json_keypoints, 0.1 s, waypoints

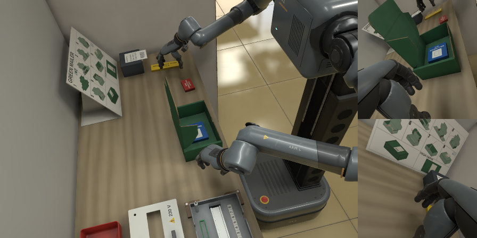R 490 -344 917, -1 1 -100, 90 -43 -1, 78, tips 17 0 123, 28 93 125, 6 94 125, -17 94 121. L 436 242 935, 0 -3 -100, -52 85 -3, 42, tips 17 -18 123, 26 -76 125, 6 -76 125, -15 -76 121. Base. Camera 553 726 1776, -3 -65 -76, -98 19 -12
{"right": {"points": [491.2, -344.4, 1037.5, 446.4, -322.8, 917.9, 534.6, -364.3, 917.1], "thumb": [17.1, -0.5, 123.4], "index": [27.8, 93.4, 124.8], "middle": [5.6, 93.6, 124.6], "ring": [-16.8, 93.8, 121.1]}, "left": {"points": [435.1, 246.1, 1055.2, 419.6, 268.4, 934.3, 451.8, 215.4, 936.3], "thumb": [16.8, -17.5, 123.3], "index": [26.2, -75.8, 124.6], "middle": [5.6, -76.3, 124.6], "ring": [-15.2, -76.4, 121.4]}, "base": [0.0, 0.0, 0.000]}

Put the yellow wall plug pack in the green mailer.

{"right": {"points": [497.3, -364.9, 1027.5, 456.4, -337.8, 907.7, 536.7, -392.4, 907.3], "thumb": [17.2, -0.5, 123.4], "index": [28.0, 93.1, 124.6], "middle": [5.6, 92.8, 124.6], "ring": [-17.2, 93.5, 121.1]}, "left": {"points": [435.9, 245.6, 1055.9, 420.3, 267.4, 934.9, 452.7, 214.4, 937.1], "thumb": [16.8, -17.9, 123.5], "index": [26.0, -75.9, 124.5], "middle": [5.6, -75.5, 124.3], "ring": [-15.5, -76.2, 121.3]}}
